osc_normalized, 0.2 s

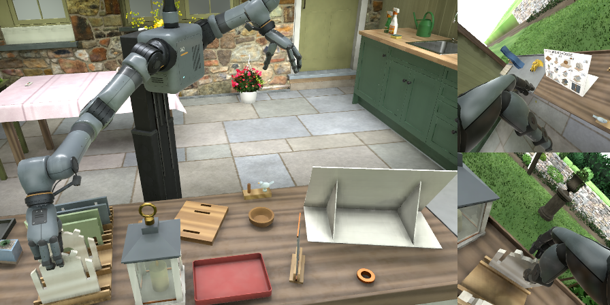R 185 -884 1000, -1 1 -100, 62 -79 -1, 34, tips 17 22 124, 26 72 125, 6 72 125, -13 40 67. L 537 -61 1298, 0 0 -100, -100 0 0, 96, tips 17 13 122, 29 -106 123, 6 -107 125, -18 -107 121. Base. Camera 861 -1327 1640, -35 81 -47, 92 38 -3

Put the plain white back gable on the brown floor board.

[-0.001, -0.001, -0.085, 0.000, 0.000, 0.000, 0.30, 0.000, 0.000, 0.000, 0.000, 0.000, 0.000, 0.000, 0.000, 0.000, 0.000, 0.000, 0.000, 0.000, 0.000, 0.000, 0.000, 0.000, 0.000, -1.00, 0.000, 0.000, 0.000, 0.000, 0.000, 0.000, 0.000, 0.000, 0.000, 0.000, 0.000, 0.000, 0.000, 0.000, 0.000]
